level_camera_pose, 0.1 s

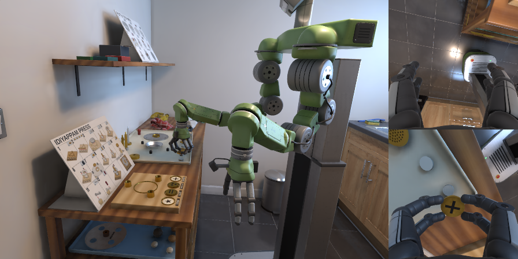R -55 473 1237, 0 100 1, 81 0 -59, 28, tips 18 -24 129, 18 21 130, -18 22 130, -18 -24 130. L 140 391 622, 0 100 0, -9 0 100, 126, tips 18 74 147, 18 -74 147, -18 -74 147, -18 74 147. Base. Camera 1378, 1 26 97, 100 -4 0
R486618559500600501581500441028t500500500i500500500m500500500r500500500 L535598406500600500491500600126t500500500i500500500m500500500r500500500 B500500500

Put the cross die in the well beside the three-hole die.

R486618546500600500589500455014t500504498i500491496m500491496r500511496
